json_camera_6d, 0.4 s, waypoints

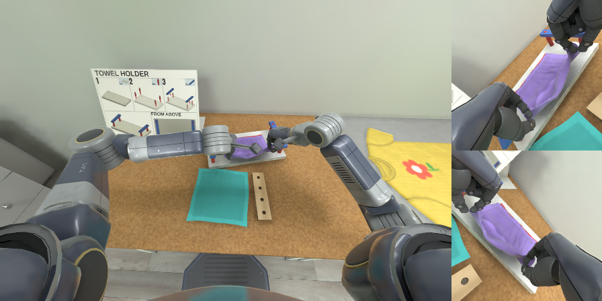R 186 -1 598, 0 62 79, -38 -73 57, 0, tips 14 48 122, 16 63 125, 7 45 63, -10 43 56, -22 42 51. L 16 19 602, 0 62 79, -21 77 -60, 0, tips 15 -37 124, 17 -54 125, 7 -45 62, -10 -43 56, -22 -42 51. Base. Head 0 52. Camera 1375, 0 -62 -79
{"right": {"position": [0.186, -0.001, 0.598], "rotation": [-0.925, 0.299, -0.233, -0.379, -0.728, 0.571], "gripper": 0.000, "thumb": [0.014, 0.048, 0.122], "index": [0.016, 0.063, 0.125], "middle": [0.007, 0.045, 0.063], "ring": [-0.010, 0.043, 0.056], "little": [-0.022, 0.042, 0.051]}, "left": {"position": [0.016, 0.019, 0.602], "rotation": [0.977, 0.167, -0.134, -0.214, 0.768, -0.603], "gripper": 0.000, "thumb": [0.015, -0.037, 0.124], "index": [0.017, -0.054, 0.125], "middle": [0.007, -0.045, 0.062], "ring": [-0.010, -0.043, 0.056], "little": [-0.022, -0.042, 0.051]}, "base": [0.000, 0.000, 0.000], "head": [0.001, 0.901]}

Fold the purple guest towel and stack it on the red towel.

{"right": {"position": [0.183, -0.022, 0.612], "rotation": [-0.912, 0.323, -0.254, -0.411, -0.717, 0.563], "gripper": 0.000, "thumb": [0.016, 0.051, 0.121], "index": [0.016, 0.057, 0.123], "middle": [0.007, 0.045, 0.063], "ring": [-0.010, 0.043, 0.056], "little": [-0.022, 0.042, 0.051]}, "left": {"position": [0.013, 0.001, 0.610], "rotation": [0.984, 0.141, -0.113, -0.180, 0.773, -0.608], "gripper": 0.000, "thumb": [0.016, -0.044, 0.122], "index": [0.018, -0.046, 0.122], "middle": [0.007, -0.045, 0.062], "ring": [-0.010, -0.042, 0.056], "little": [-0.021, -0.041, 0.052]}, "base": [0.000, 0.000, 0.000], "head": [0.001, 0.901]}
